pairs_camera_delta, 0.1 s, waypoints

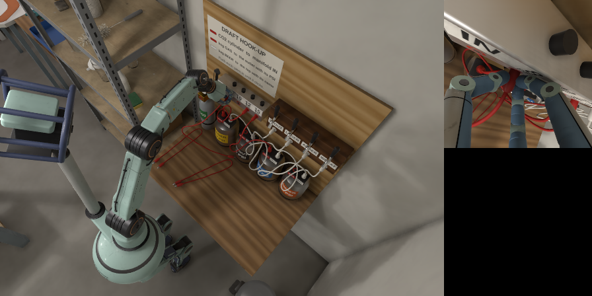R 31 -238 1344, 53 18 83, 68 49 -54, 5, tips 0 -21 144, 4 2 147, -6 3 147. Base. Camera 1444, 0 -49 -87

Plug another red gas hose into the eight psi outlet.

position x=+2 y=-1 z=+2 rotation rx=+0.3 ry=+0.3 rz=+0.0 grip=-1 thumb thumb_x=+0 thumb_y=-12 thumb_z=-1 index index_x=+0 index_y=+0 index_z=-2 middle middle_x=+2 middle_y=+0 middle_z=-3 | base forward=+0 left=+0 turn_left=+0.0
